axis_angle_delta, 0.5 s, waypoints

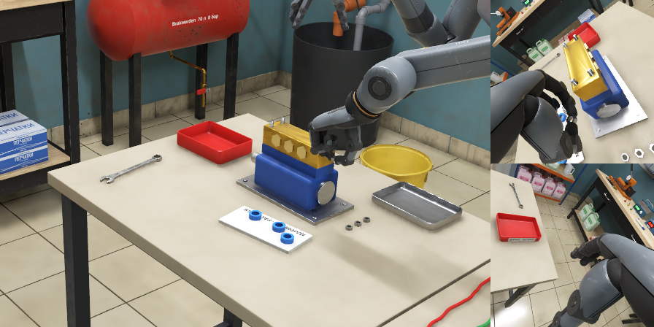R 479 -175 263, 0 0 -100, 100 0 0, 96, tips 17 -13 122, 29 106 123, 6 107 125, -18 107 121. L 473 335 136, -1 0 -100, -80 59 0, 1, tips 17 -32 107, 25 -55 109, 6 -45 64, -14 -43 57. Base. Camera 634 1745 787, 0 -90 -43, -100 -3 5

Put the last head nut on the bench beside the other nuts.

right position: 0.1 0.0 0.0; rotation: -0.98 0.17 -0.12 0.1
left position: -2.4 3.0 -11.4; rotation: 0.01 1.00 0.09 0.3; gripper: 0.1; thumb: 0.2 -0.7 -0.2; index: -0.1 0.7 -0.4; middle: 0.0 0.0 0.0; ring: 0.0 0.0 0.0
base: 0.0 0.0 0.0
